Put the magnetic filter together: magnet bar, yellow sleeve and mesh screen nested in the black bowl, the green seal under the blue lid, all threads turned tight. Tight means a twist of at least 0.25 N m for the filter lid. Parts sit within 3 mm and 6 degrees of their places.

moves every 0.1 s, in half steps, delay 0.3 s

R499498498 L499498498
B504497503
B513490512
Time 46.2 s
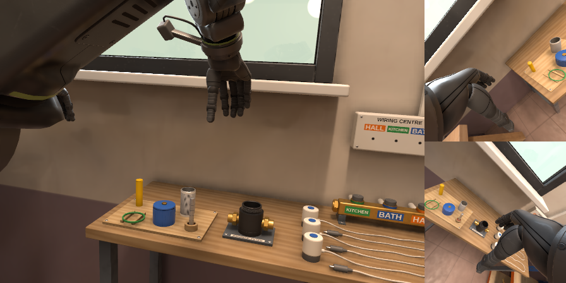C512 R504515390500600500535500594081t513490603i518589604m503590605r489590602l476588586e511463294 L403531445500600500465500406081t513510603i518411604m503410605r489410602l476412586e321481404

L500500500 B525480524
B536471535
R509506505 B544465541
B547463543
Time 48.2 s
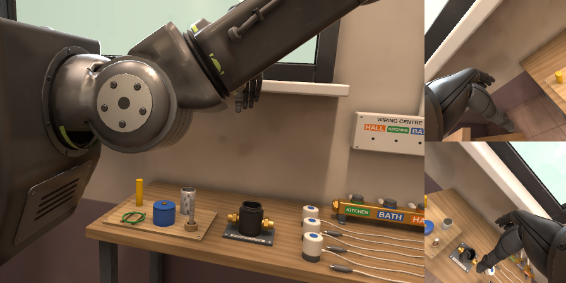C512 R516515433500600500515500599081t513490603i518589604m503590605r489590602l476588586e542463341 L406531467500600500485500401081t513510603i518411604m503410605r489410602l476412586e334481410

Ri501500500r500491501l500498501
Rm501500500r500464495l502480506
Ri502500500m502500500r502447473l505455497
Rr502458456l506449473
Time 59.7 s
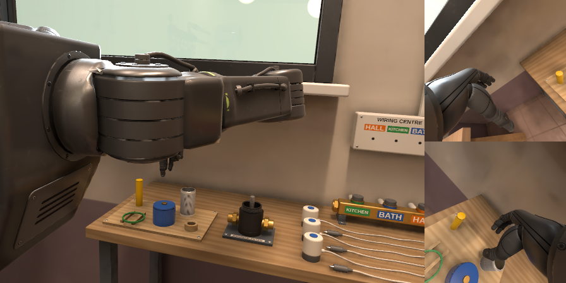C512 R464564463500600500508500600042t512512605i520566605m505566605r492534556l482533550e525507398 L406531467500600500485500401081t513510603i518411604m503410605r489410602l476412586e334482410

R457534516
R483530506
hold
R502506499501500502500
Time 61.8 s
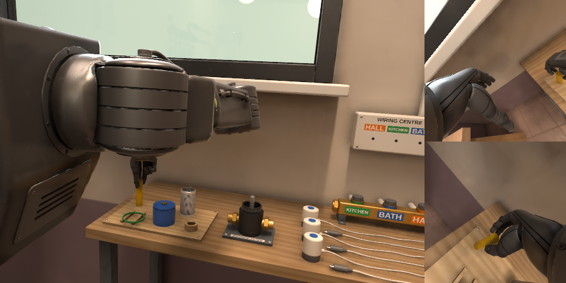C512 R450578469500600500505500600022t513522605i520557605m505556605r492534556l482533550e511515406 L406531467500600500485500401081t513510603i518411604m503410605r489410602l476412586e334481410

Rt500501499i500495500m500500499
Rt500505499i500499500m500498499
Rt501510497i499499499m500496498r500500499l501500499
Rt501510498r500500497l501500498
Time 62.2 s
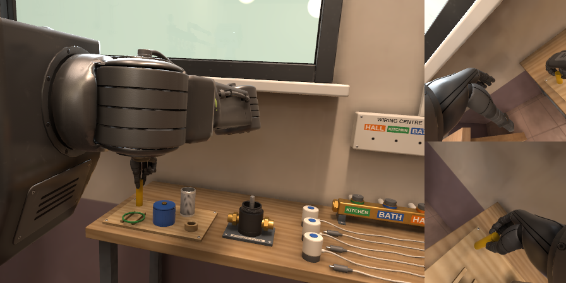C512 R450578469500600500505500600015t513526605i520553606m506552606r492534556l482533550e511515406 L406531467500600500485500401081t513510603i518411604m503410605r489410602l476412586e334481410

Rt501508498i499498499
Rl500500498
R501488497t500507498i500497499r500500498l500500498
R501466497
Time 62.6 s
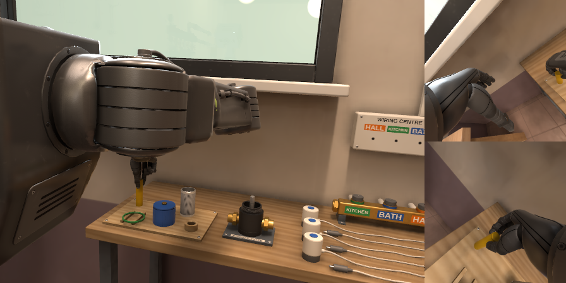C512 R450578469500600500505500600014t513527605i520553605m506553605r492534554l483533549e511515406 L406531467500600500485500401081t513510603i518411604m503410605r489410602l476412586e334481410

R502440499e506464499
R501414497r500501498l500501499e507450501
R501392497e507438497
R501376497e506432495 Le503498501
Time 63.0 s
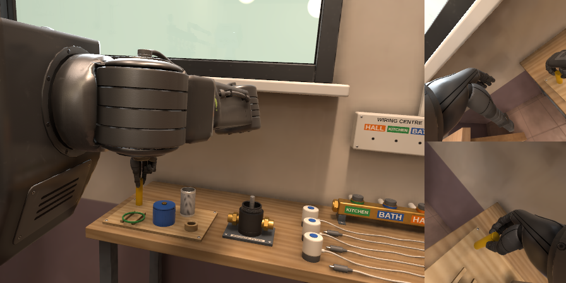C512 R450575469500600500505500600014t513527605i520553605m506553605r492534552l482533547e512513406 L406531467500600500485500401081t513510603i518411604m503410605r489410602l476412586e334481410

R517378490e516418486
R545390479t500508498i499497499e539422471
R579420466l500500499e567442454
R604454454i499496499m499495498r499500499e589472440
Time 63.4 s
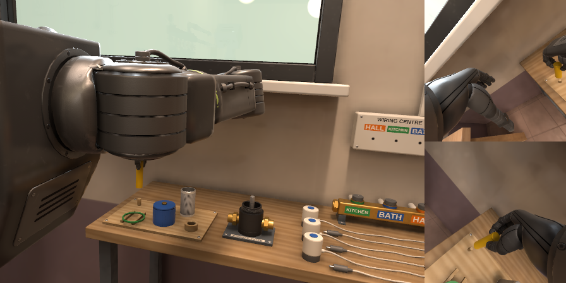C512 R450559469500600501505499600014t513527605i520553605m506553605r492535550l482534546e514502405 L406531467500600500485500401081t513510603i518411604m503410605r489410602l476412586e334481410

R622480449t500509497r499501499e599492428
R629494445r500501499l500500499e601504418
R631500445498502501500e596510412
R630500443t500509498r500500499e592510403
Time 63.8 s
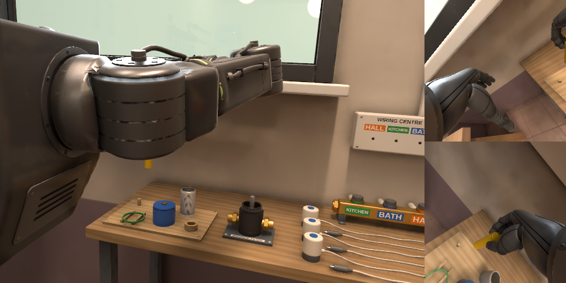C512 R462546464500600501505499600014t513527605i520553605m505552605r492535549l482534545e526495396 L406531467500600500485500401081t513510603i518411604m503410605r489410602l476412586e334481410

R630502443
R630500443
R629500445
R629500445
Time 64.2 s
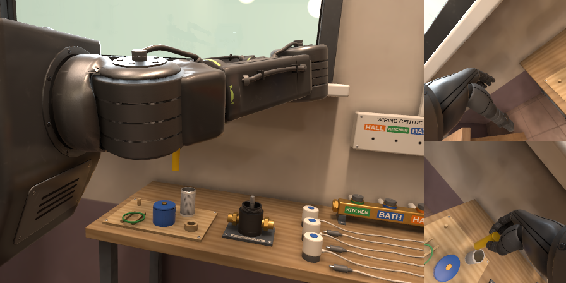C512 R482546456500600501506499600013t513527605i520553605m505552605r492535549l482534544e541496381 L406531467500600500485500401081t513510603i518411604m503410605r489410602l476412586e334481410

R629500445
R628500444
R621502447
R608506453
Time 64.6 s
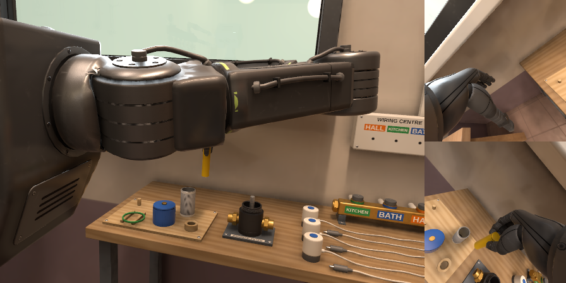C512 R503546447500600501506499600013t513527605i520553605m505552605r492535548l482534544e552500363 L406531467500600500485500401081t513510603i518411604m503410605r489410602l476412586e334481410

R584516462
R556524474
R533526485
R516520493
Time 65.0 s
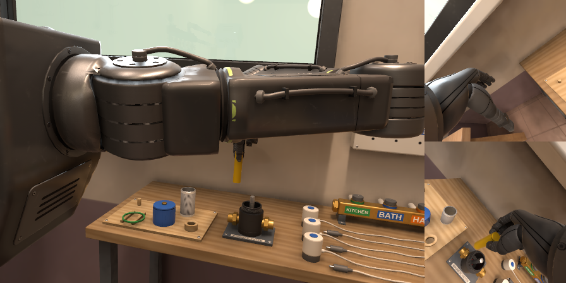C512 R522547439500600501506499600013t513527605i520553605m505552605r492535548l482534544e556504347 L406531467500600500485500401081t513510603i518411604m503410605r489410602l476412586e334481410

hold
hold
hold
hold
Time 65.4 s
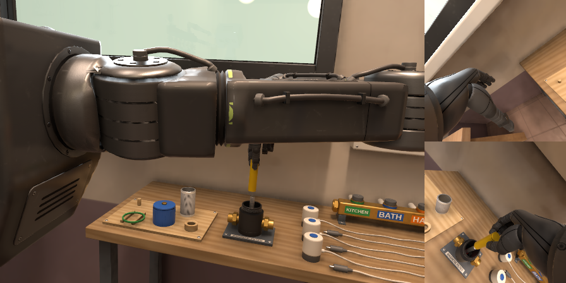C512 R528551437500600500506500600013t513527605i520553605m505552605r492535548l482534544e557506344 L406531467500600500485500401081t513510603i518411604m503410605r489410602l476412586e334481410

hold
hold
R495498498
hold
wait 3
